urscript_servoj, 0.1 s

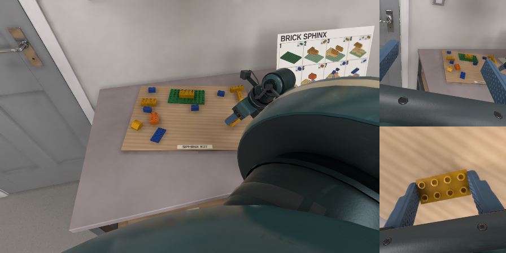R joints -29 36 47 125 -125 90 -6, 307 -489 60, 45 -2 -89, -4 -100 0, 62. L joints 31 40 42 142 -75 88 7, 310 242 435, 65 -76 -7, -76 -65 -5, 110. Torso joints 365. Base. Head -44 47. Camera 87 -55 493, 50 -47 -73, -69 -72 0
servoj([-0.4986, 0.6305, 0.8263, 2.1750, -2.1745, 1.5718, -0.1134]) # right
rq_move(110) # right
servoj([0.5371, 0.7013, 0.7410, 2.4740, -1.3123, 1.5312, 0.1154]) # left
rq_move(0) # left
set_torso([0.365])
set_base([0.000, 0.000, 0.0000])
set_head([-0.7622, 0.8128])

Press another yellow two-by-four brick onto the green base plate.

servoj([-0.3659, 0.7683, 0.7130, 2.0200, -2.0947, 1.5561, -0.2282]) # right
rq_move(131) # right
servoj([0.5354, 0.6997, 0.7430, 2.4744, -1.3117, 1.5323, 0.1142]) # left
set_base([0.000, 0.000, -0.0003])
set_head([-0.7610, 0.8123])
